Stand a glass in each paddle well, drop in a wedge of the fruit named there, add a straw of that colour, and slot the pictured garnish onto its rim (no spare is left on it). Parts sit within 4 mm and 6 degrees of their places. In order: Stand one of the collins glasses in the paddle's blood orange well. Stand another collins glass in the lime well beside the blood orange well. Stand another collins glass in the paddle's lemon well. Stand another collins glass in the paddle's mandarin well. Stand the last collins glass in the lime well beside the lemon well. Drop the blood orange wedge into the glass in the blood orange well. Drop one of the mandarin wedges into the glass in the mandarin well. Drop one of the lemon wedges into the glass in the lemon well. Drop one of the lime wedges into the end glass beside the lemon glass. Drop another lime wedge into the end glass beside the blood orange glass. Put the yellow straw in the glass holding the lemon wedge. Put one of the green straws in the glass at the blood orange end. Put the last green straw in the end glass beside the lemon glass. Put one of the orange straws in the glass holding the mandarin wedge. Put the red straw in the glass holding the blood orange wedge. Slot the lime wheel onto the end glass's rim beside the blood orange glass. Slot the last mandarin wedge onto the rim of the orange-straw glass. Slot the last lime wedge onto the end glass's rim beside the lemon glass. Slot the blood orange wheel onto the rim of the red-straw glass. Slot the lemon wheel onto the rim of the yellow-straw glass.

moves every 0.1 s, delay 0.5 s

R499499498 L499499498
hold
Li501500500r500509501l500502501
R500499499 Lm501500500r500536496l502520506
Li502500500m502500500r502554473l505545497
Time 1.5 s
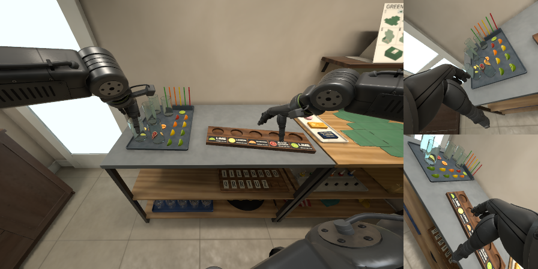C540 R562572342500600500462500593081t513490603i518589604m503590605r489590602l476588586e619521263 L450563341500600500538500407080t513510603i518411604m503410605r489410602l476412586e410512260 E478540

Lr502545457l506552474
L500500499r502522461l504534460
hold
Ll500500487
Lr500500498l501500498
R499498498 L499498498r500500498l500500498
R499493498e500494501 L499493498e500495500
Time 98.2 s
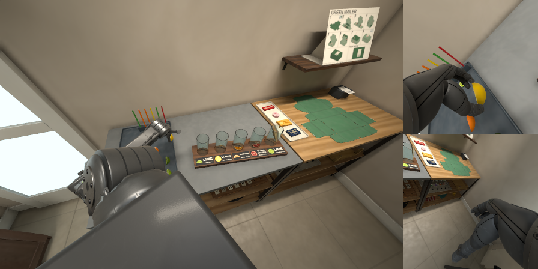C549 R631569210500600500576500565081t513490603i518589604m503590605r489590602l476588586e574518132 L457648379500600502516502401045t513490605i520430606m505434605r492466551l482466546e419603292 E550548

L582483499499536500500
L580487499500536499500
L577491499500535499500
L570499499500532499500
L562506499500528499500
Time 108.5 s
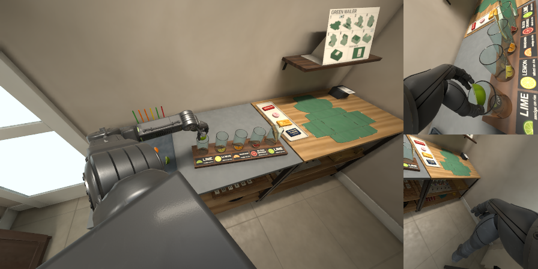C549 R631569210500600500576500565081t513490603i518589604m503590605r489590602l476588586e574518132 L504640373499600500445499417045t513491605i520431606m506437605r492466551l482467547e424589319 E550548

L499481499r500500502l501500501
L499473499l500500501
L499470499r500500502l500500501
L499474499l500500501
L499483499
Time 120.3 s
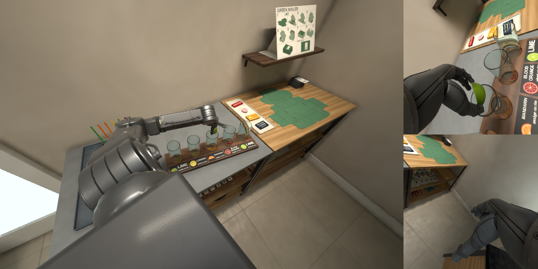C549 R631569210500600500576500565081t513490603i518589604m503590605r489590602l476588586e574518132 L519635380499600500470500404042t513490605i520430605m505439605r492465551l482466546e441589332 E550548

L565503525501516499500
L553506519501513499500
L540507514501510499500
L524505507
hold
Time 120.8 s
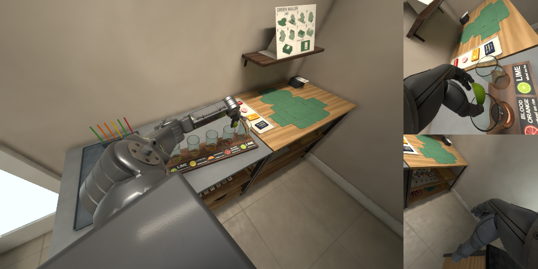C549 R631569210500600500576500565081t513490603i518589604m503590605r489590602l476588586e573518131 L552636395499600499445499417042t513490604i520430605m505439605r492465551l482466546e472595337 E550548

hold
hold
hold
hold
hold
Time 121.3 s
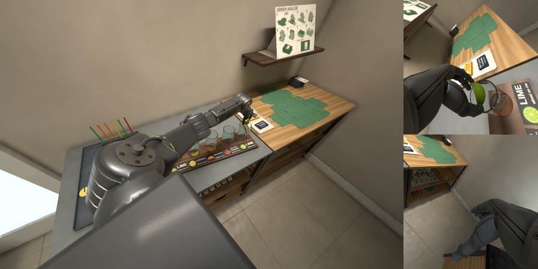C549 R630569210500600500576500565081t513490603i518589604m503590605r489590602l476588586e572518131 L569638402499600499433499426042t513490604i520430605m505439605r492465551l482466546e496588336 E550548

hold
L499499498
hold
L498499498
hold
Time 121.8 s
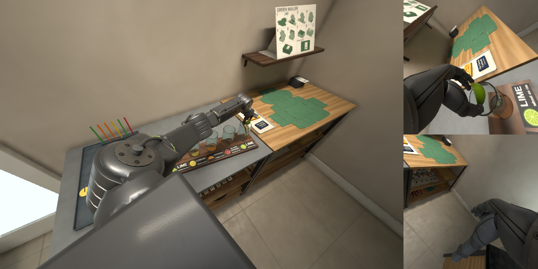C549 R631569210500600500576500565081t513490603i518589604m503590605r489590602l476588586e573518131 L570638402499600500432500426042t513490604i520430605m505439605r492465551l482466546e498588336 E550548

hold
hold
L497503499t501496500
L496506498t500498500i500502500
L496508498t500501500i500499500
L497507498t500501500m500499500
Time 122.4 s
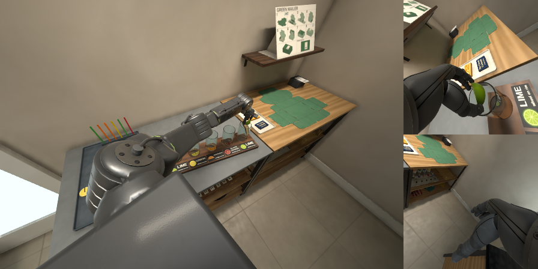C549 R631569210500600500576500565081t513490603i518589604m503590605r489590602l476588586e573518131 L570638401500600500432500426042t513490604i520430605m505439605r492465551l482466546e498588336 E550548

Lt500502500i500498500m500498500
L499501499t500502500i500498500m500497500
L499494499t500507500i500493500m500486500r500500502l500500501
L497487500t500496500i500503500m500500501r500501505l501501504
L485477502499497499500t500489500i500510500m500505500
L470471505497493499500t500487500m500511500
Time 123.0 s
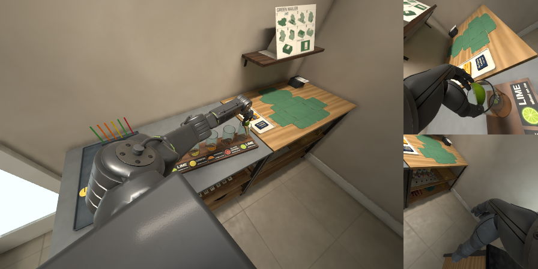C549 R631569210500600500576500565081t513490603i518589604m503590605r489590602l476588586e573518131 L570640401499600500432499426044t513491604i520429605m505439605r492465551l482466546e497589336 E550548

L448474509495488499500t500489500i500512500
L431481511493484499500t500496500i500505500m500504500
L422488513491482499500t500497500i500505500
L420492513491481499500m500503499r500500499
L417494513491480499500t500496499i499503499r500500498l500500498
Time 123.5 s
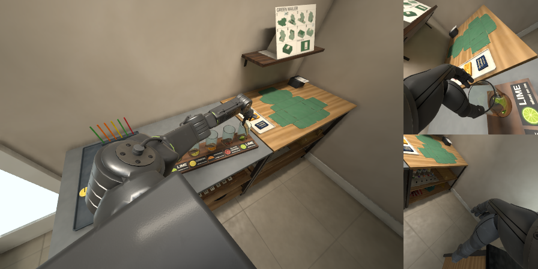C549 R631569210500600500576500565081t513490603i518589604m503590605r489590602l476588586e573518131 L569638401500600500433500426045t513490604i520430605m506435606r492466555l482467549e495589336 E550548

L415495511492480499500t500499500i500501500m500501500r500500499l500501500
L412496510492480499500m500499500r500500501
L410496508493480500500r500500501l500500501
L410496507494480500500
L410496506495481501500
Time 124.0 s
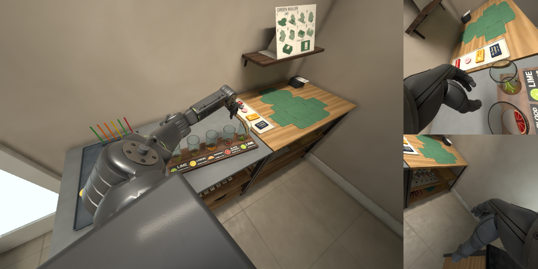C549 R631569210500600500576500565081t513490603i518589604m503590605r489590602l476588586e573518131 L545631405502600491449494414025t513480605i520441605m506443605r492466556l483467550e475590340 E550548

L410496504496481501500
L411496502496482502500
L413496500497482502500
L417495499498483502500
L420495497499484503500
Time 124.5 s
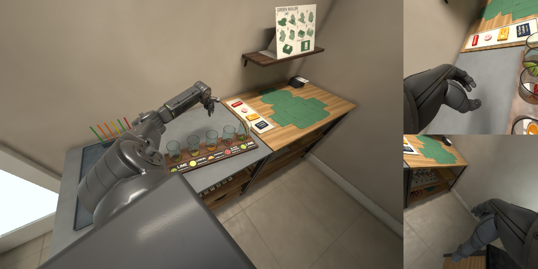C549 R631569210500600500576500565081t513490603i518589604m503590605r489590602l476588586e573518131 L512629409507598483473485405024t513479604i520442605m506443605r492466555l482467550e452587338 E550548

L419495496500484503500
L416495495500484504500
L411496493501483504500
L408496491501482505500
L407497489502482505500
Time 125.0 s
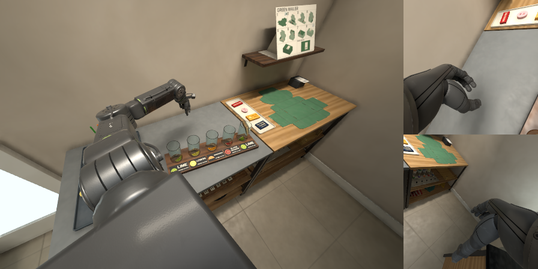C549 R631569210500600500576500565081t513490603i518589604m503590605r489590602l476588586e574518131 L478629410511597480498480402024t513479604i520442605m506443605r492466555l482467550e430575332 E550548

L408498487502482505500
L409498486503482505500e483508473
L410498484504482506500
L413498484504483506500
L422498484504485506500
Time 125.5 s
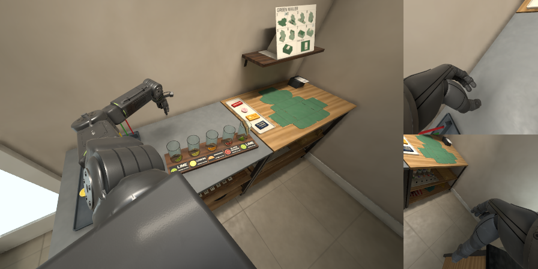C549 R631569210500600500576500565081t513490603i518589604m503590605r489590602l476588586e574518131 L446627408512598483519481404024t513479604i520442605m506443605r492466555l482467550e419577322 E550548

L432500485503487505500
L439500485503488505500
L441501486504489505500
L437502485504488505500e494498490
L434503484504487505500
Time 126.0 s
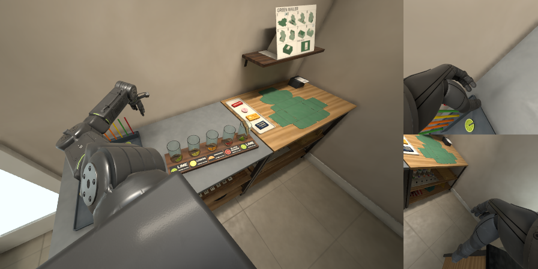C549 R631569210500600500576500565081t513490603i518589604m503590605r489590602l476588586e574518132 L412625404509599490542487410024t513479604i520442605m506443605r492466555l482467550e413580312 E550548

L441506485504488505500
L453509487503491504500
L470509491502494503500
hold
hold
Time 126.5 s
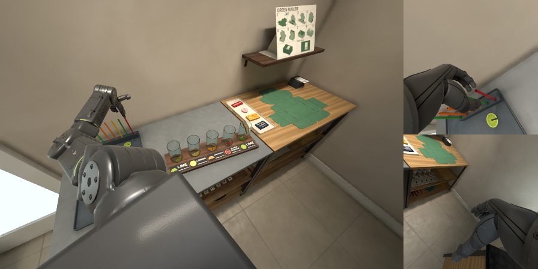C549 R631569210500600500576500565081t513490603i518589604m503590605r489590602l476588586e574518132 L390625400505600495555493417024t513479604i520442605m506443605r492466555l482467550e411581307 E550548

hold
hold
hold
hold
hold
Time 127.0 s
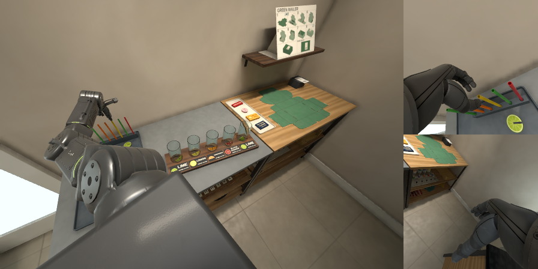C549 R631569210500600500576500565081t513490603i518589604m503590605r489590602l476588586e574518132 L370627395501600500566500425024t513479604i520442605m506443605r492466555l482467550e410580307 E550548

L501499500
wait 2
L501509499t500495500i500506500m500504500
L501518500
L501525500t500495500i500506500m500504500
L500525500t500495500i500506500m500505500
L500518499t500496500i500506500
L500510499t500496500i500506500m500505500
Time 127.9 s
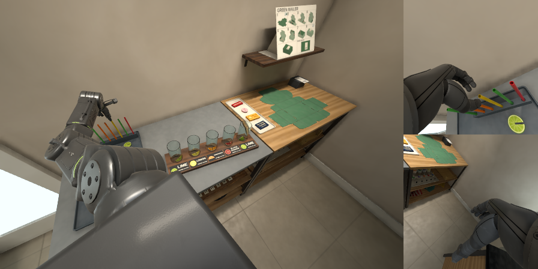C549 R631569210500600500576500565081t513490603i518589604m503590605r489590602l476588586e574518132 L370628395500600500566500425024t513479604i520442605m506443605r492466555l482467550e410580307 E550548

Lt500495500i500506500m500505500
Lt500495500i500506499m500505500
Lt500495500m500505500
Lt500498499i499502499m500501499
L500497499t500495498i499502500m499502499r500500498l500500499
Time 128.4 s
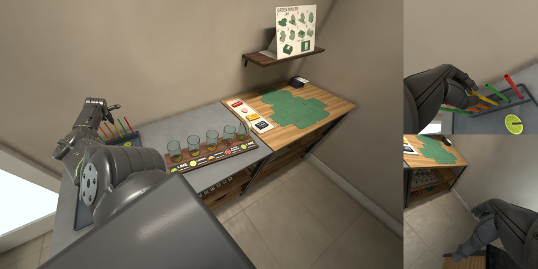C549 R631569210500600500576500565081t513490603i518589604m503590605r489590602l476588586e574518132 L370636395500600500566500425008t513472605i520452606m506450605r492466555l482467550e412583308 E550548

L500487499l500500498
L500475499t500494498i499503499m500503499r500500497
L501464499i499503499l500500498
L503457496
L508457485r500499498l500499498e489498480
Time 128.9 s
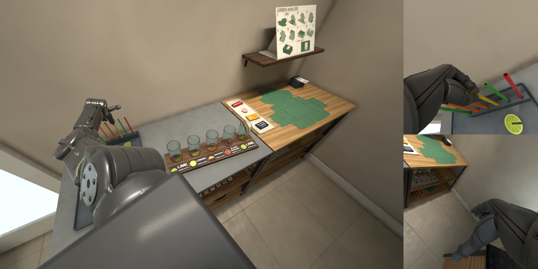C549 R631569210500600500576500565081t513490603i518589604m503590605r489590602l476588586e574518132 L370637395500600500566500425001t513469605i520457605m506454605r492466555l482467550e412583308 E550548

L514460475e489506470
L518464473500503501500
L524467478500507501500
L538472483500514501500
L554477485500521501500
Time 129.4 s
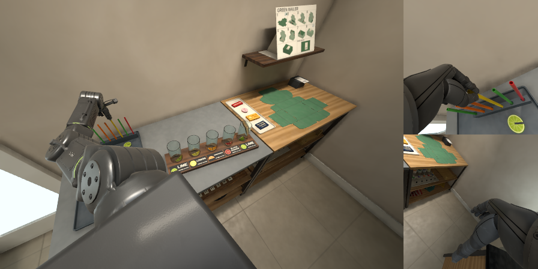C549 R631569210500600500576500565081t513490603i518589604m503590605r489590602l476588586e574518132 L370626395500600500566500425000t513467604i520458606m506453606r492466552l482467547e410581306 E550548

L569482485500527501500
L578484484500531501500e495504476
L582486483500533502500e494498479
L584488483500534501500e494496484
L585490482500535501500m499504498
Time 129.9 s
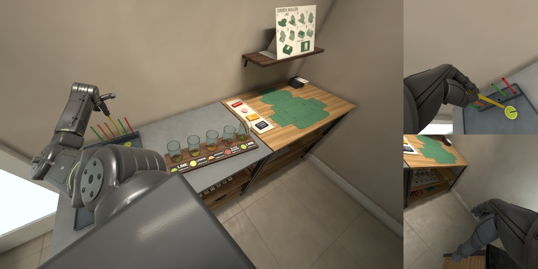C549 R631569210500600500576500565081t513490603i518589604m503590605r489590602l476588586e574518132 L378614388499600501562501421000t513467604i520458606m506453606r492465551l482466546e407583296 E550548

L585490483500535501500
L585490483500535501500
L585490483500535501500
L585490483500535501500
L585490483500535501500e502492521
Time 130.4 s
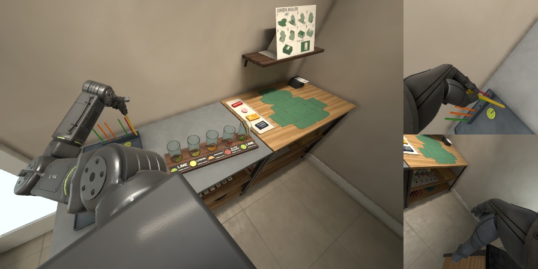C549 R631569210500600500576500565081t513490603i518589604m503590605r489590602l476588586e574518132 L409607382496600502523503403000t513467604i520458606m506453606r492465551l482466546e405584287 E550548

L585490483500534501500
L585491483500535501500e507492533
L585491483500534501500e511491540
L583492483500534501500
L577493484500532501500
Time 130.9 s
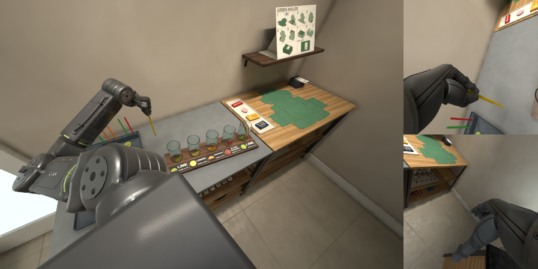C549 R631569210500600500576500565081t513490603i518589604m503590605r489590602l476588586e574518132 L441603376494600505477504403000t513467604i520458605m505454605r492465551l482466546e404583288 E550548

L569496486500529500500
L556499488500524500500
L543502491500518500500
L527503494500511500500
L514502496500506499500
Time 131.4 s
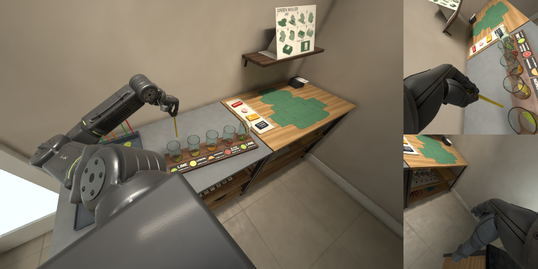C549 R631569210500600500576500565081t513490603i518589604m503590605r489590602l476588586e574518132 L473599370494600508437503422000t513467604i520458605m505454605r492465551l482466546e407580300 E550548

hold
hold
L500500499
hold
L500502500
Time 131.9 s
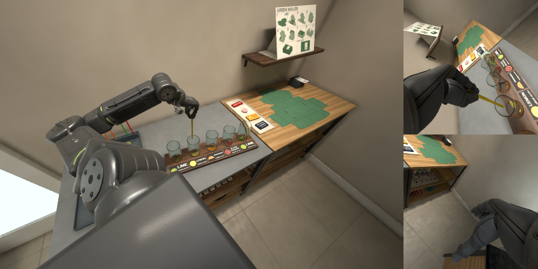C549 R631569210500600500576500565081t513490603i518589604m503590605r489590602l476588586e574518132 L492600366495599509419502442000t513467604i520458605m505454605r492465551l482466546e411574313 E550548

L502511499502500501500
L503524498505500502500e500510495
L504538494509500502500e500519488
L504548490512500503500t499496499i500501500m500504498e500530481
L504554485514501503500e500532476
L504556483514501504500
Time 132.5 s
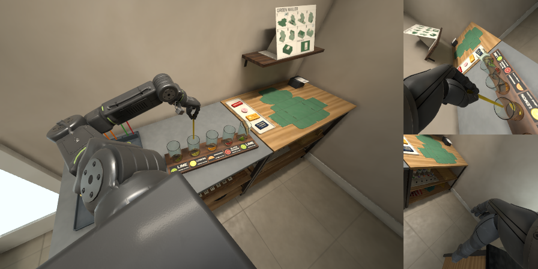C549 R631569210500600500576500565081t513490603i518589604m503590605r489590602l476588586e574518132 L493600366496600509418502443000t513467604i520458605m505454605r492465551l482466546e412574314 E550548

L504555483514501504500
L503552484513501503500t500496499m500503499
L502543488510501502500t500499500m500501500
L501533493507501502500t500501500i500499500m500499500
L500522498t500501500i500498501m500499500
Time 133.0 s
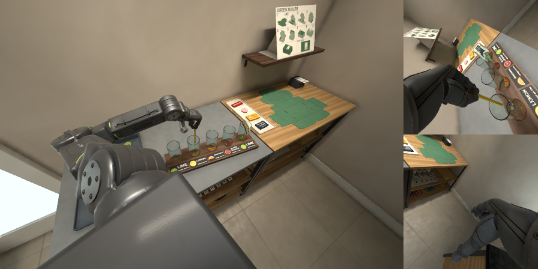C549 R631569210500600500576500565081t513490603i518589604m503590605r489590602l476588586e574518132 L494614365493598520418506443000t512468604i520458605m505454605r492465551l482466546e412581310 E550548

L499514500t500502500i500497501m500498500
L499507501501500500500t500502500i501494502m500497500
Lt500506500i501492500m500494500r500500501l500500501
L499501500t500510500i500486500m500489500r500500502l500501502
Lt501508500i499490499m500492500
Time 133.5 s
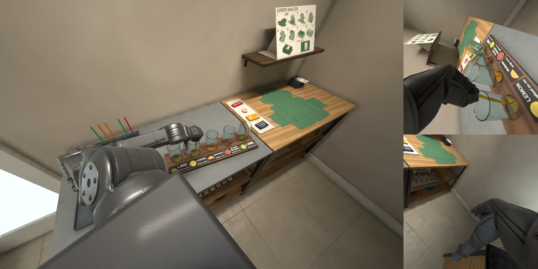C549 R631569210500600500576500565081t513490603i518589604m503590605r489590602l476588586e574518132 L495634360489593536417511445000t512469605i520459605m505453605r492465551l482466546e413591301 E550548

L500498498i499491500r500500502l501501502
L500494497i500497500
L501487495i500498500r500500502l500500501
L502481493l500500501
L502483494l500500501
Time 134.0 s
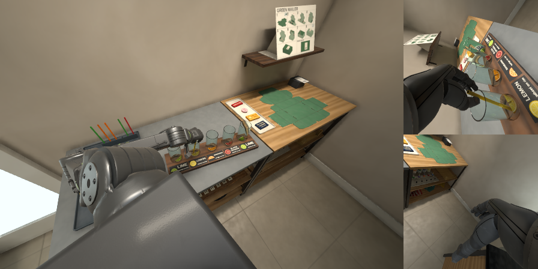C549 R631569210500600500576500565081t513490603i518589604m503590605r489590602l476588586e574518132 L495636360488592537417511446017t512476605i520448606m505445605r492465552l482467547e413593300 E550548

Lr500501501
hold
hold
hold
hold
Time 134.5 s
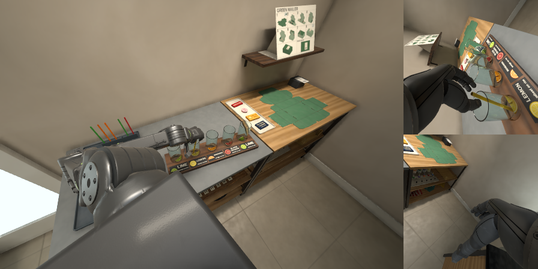C549 R631569210500600500576500565081t513490603i518589604m503590605r489590602l476588586e574518132 L496633359488592537417511446024t513479605i520442606m505442605r492465555l482467549e413592300 E550548

hold
L499500500
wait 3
L498499502
L492497514502497501500
L480493535505492502500
L463486562508484504500
L441476587511476505500e507504510
L416465605513468505500e510506512
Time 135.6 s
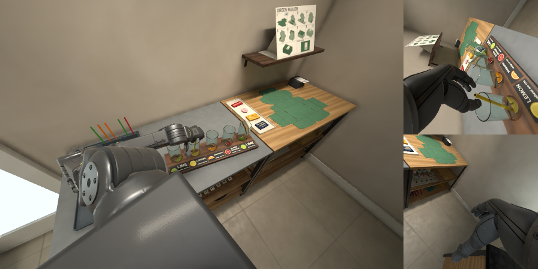C549 R631569210500600500576500565081t513490603i518589604m503590605r489590602l476588586e574518132 L496631358488592537417511446025t513479605i520442606m505442605r492466555l482467550e413592300 E550548

L388455611513460503500e513508513
L361448604511454500500e514507515
L340449585507450495500e514506516
L327460558503448490500e515505517
L327478528499448483500e515505516
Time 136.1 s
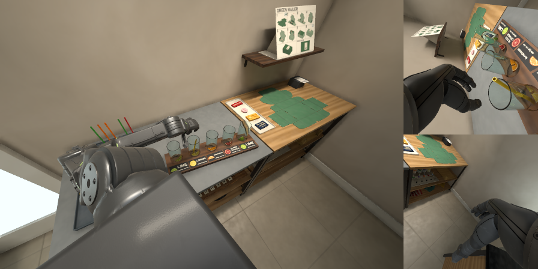C549 R631569211500600500576500565081t513490603i518589604m503590605r489590602l476588586e574518132 L487628374480589541424513436025t513479605i520442606m505442605r492466555l482467550e413591303 E550548

L340501500495452477500e514504515
L364523480492458473500e514504514
L394540467491465471500e512503512
L425549464491472471500e510502510
L452549466493479474500e508503507
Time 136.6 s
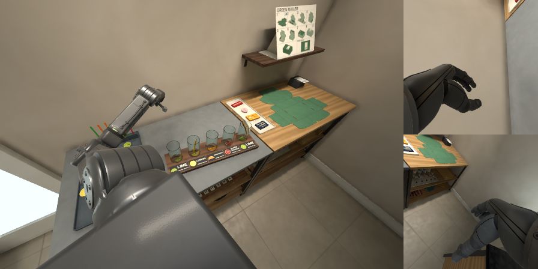C549 R631569210500600500576500565081t513490603i518589604m503590605r489590602l476588586e574518131 L435610412460585533472522407025t513479605i520442606m505442605r492466555l482467550e418593308 E550548

L472541474495485480500e506502505
L486528482496491487500e504502503
hold
hold
hold
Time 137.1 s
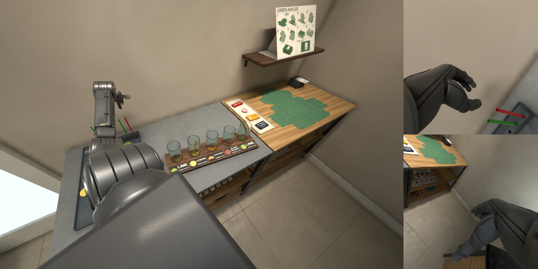C549 R631569210500600500576500565081t513490603i518589604m503590605r489590602l476588586e574518132 L384617406482598506531512406025t513479605i520442606m505442605r492466555l482467550e423594314 E550548

L500500499500499500500
hold
hold
L500509499t500494500i500506500m500505500
L500518499i500507500
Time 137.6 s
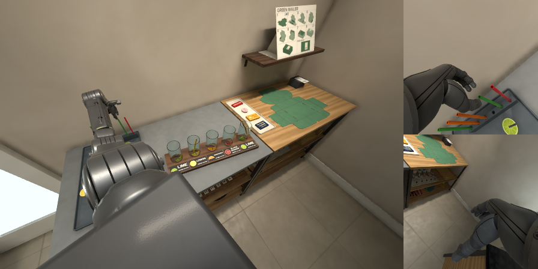C549 R631569210500600500576500565081t513490603i518589604m503590605r489590602l476588586e574518132 L378627399500600500544500410025t513479605i520442606m505442605r492466555l482467550e425594315 E550548

L500525499t500494500i500507500m500505500
L500525499t500494500i500507500m500506500
L500518499t500495500i500507500m500505500
L500510499t500495500i500507500m500506500
Lt500494500i500506499m500506500
Lt500494500m500506500
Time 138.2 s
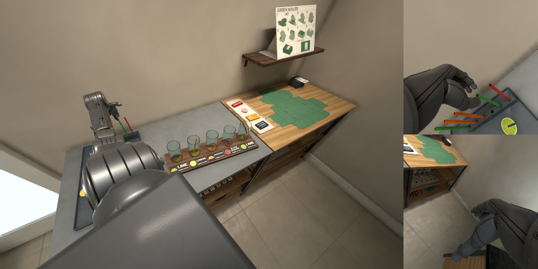C549 R631569210500600500576500565081t513490603i518589604m503590605r489590602l476588586e574518132 L378631399500600500545500411015t513475605i520447606m505446606r492466555l482467550e425595315 E550548

Lt500498499i500503499m500501499
Lt500494497i499503499m500502498r500500499l500500499
L500498500r500500498l500500498
L500487500t500493498i499504499m500505498r500500497
L500474499l501499498
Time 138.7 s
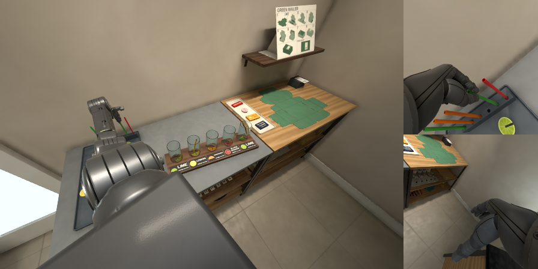C549 R631569210500600500576500565081t513490603i518589604m503590605r489590602l476588586e574518132 L378637399500600500545500411001t513468605i520457606m505453606r492466555l482467550e426596315 E550548

L501461497
L502455494r500499498l500499499
L508455484
L514459474i500501500l500500499e492511478
L521464478500502500500i500502499e488507476
